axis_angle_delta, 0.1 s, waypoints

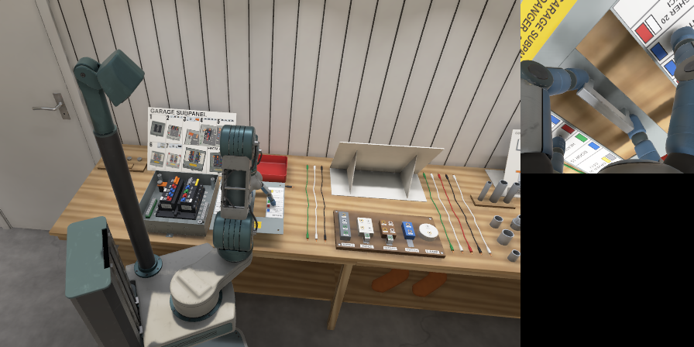R 365 381 888, 0 0 -100, 41 91 0, 65, tips 0 -41 156, 97 0 156, 0 43 157, -97 0 156. Base. Camera 23 -620 1939, 27 71 -65, 94 -35 1

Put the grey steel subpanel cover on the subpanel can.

position: -10.5 5.9 2.7; rotation: -0.86 0.15 0.49 0.1; gripper: 5.0; thumb: 0.0 3.3 -1.5; index: 0.1 0.0 0.0; middle: 0.0 -4.9 -2.7; ring: 0.0 0.0 0.0
base: 0.0 0.0 0.0
